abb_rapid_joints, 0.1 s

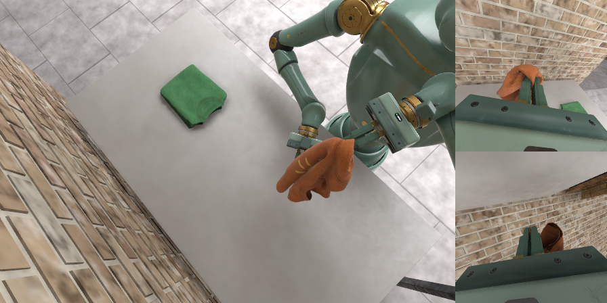R joints 24 42 -67 124 -23 -52 88, 435 -67 941, 86 46 -24, -47 88 1, 3. L joints 111 20 -66 129 86 -122 122, 437 -7 1354, 91 -33 -27, -34 -94 0, 5. Torso joints 363. Base. Camera 729 3 1979, -16 -26 -95, -74 67 -6
T_ROB_R: MoveAbsJ [24.1,41.8,-67.0,124.3,-23.0,-51.6,87.9], vmax, fine, tool0;
T_ROB_R: g_MoveTo 3.0;
T_ROB_L: MoveAbsJ [111.1,20.1,-66.2,129.1,86.2,-121.8,121.5], vmax, fine, tool0;
T_ROB_L: g_MoveTo 4.6;
Set_torso [363.4];
Set_base [0.0,0.0,0.0];

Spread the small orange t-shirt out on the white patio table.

T_ROB_R: MoveAbsJ [32.8,43.8,-76.4,124.5,-22.1,-56.8,95.9], vmax, fine, tool0;
T_ROB_R: g_MoveTo 5.0;
T_ROB_L: MoveAbsJ [110.4,20.9,-65.6,129.6,85.7,-121.0,120.3], vmax, fine, tool0;
T_ROB_L: g_MoveTo 0.0;
Set_base [0.3,0.0,0.0];
